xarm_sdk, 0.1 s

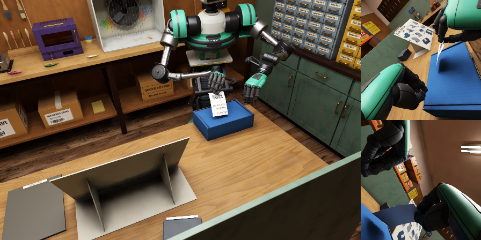R 568 -90 975, 81 -42 -40, 51 17 84, 0, tips 16 37 123, 20 48 125, 4 49 125, -12 47 122, -28 49 110. L 610 47 936, 18 -21 -96, -60 75 -28, 0, tips 13 -43 122, 21 -51 125, 3 -50 126, -13 -51 122, -28 -53 109. Base. Camera 1606 -360 1584, -81 7 -58, 13 99 -6
right.set_servo_cartesian([568.2, -90.3, 975.5, 115.4, 20.7, 72.1])
right.set_gripper_position(0)
right.move_thumb(15.5, 36.9, 123.4)
right.move_index(20.2, 47.8, 124.7)
right.move_middle(3.9, 49.2, 125.1)
right.move_ring(-12.3, 46.7, 121.8)
right.move_little(-27.8, 49.2, 109.6)
left.set_servo_cartesian([610.4, 46.6, 935.9, -163.8, 0.4, -141.1])
left.set_gripper_position(0)
left.move_thumb(12.7, -43.4, 121.9)
left.move_index(21.3, -50.7, 125.4)
left.move_middle(3.5, -50.4, 125.5)
left.move_ring(-12.6, -50.9, 121.8)
left.move_little(-27.8, -52.6, 108.9)
base.move(0.0, 0.0, 0.0)

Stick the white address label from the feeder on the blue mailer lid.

right.set_servo_cartesian([583.0, -89.0, 971.6, 116.7, 18.1, 76.0])
right.move_thumb(16.7, 45.7, 120.4)
right.move_index(19.8, 40.8, 121.8)
right.move_middle(4.1, 46.7, 123.9)
right.move_ring(-12.3, 47.4, 121.1)
right.move_little(-27.7, 49.9, 109.6)
left.set_servo_cartesian([610.4, 46.5, 935.4, -163.8, 0.4, -141.1])
left.set_gripper_position(2)
left.move_thumb(12.3, -43.7, 121.8)
left.move_index(21.5, -48.7, 124.5)
left.move_middle(3.2, -49.1, 124.8)
